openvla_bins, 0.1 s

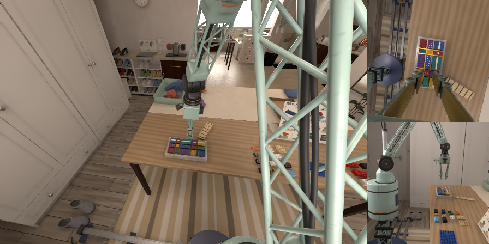R 45 69 793, 0 73 68, 13 -67 73, 34. Base. Camera 783, 0 -74 -67

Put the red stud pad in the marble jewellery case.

123 126 127 128 128 128 49 128 128 128
